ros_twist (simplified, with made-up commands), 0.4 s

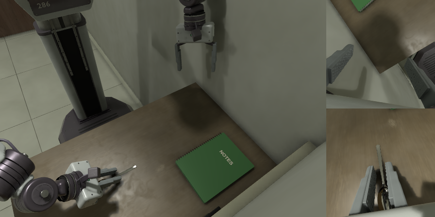R 608 -74 12, -1 79 -61, 100 1 0, 20. L 471 300 173, 36 -4 -93, -73 -64 -26, 104. Camera 855 -108 647, -49 36 -79, 54 84 5

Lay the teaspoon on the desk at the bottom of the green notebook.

right_twist: {linear: {x: 0.001, y: 0.001, z: -0.007}, angular: {x: 0.00, y: 0.00, z: 0.00}}
right_gripper: {position: 0.020}
left_twist: {linear: {x: 0.000, y: 0.000, z: 0.000}, angular: {x: 0.00, y: 0.00, z: 0.00}}
left_gripper: {position: 0.104}
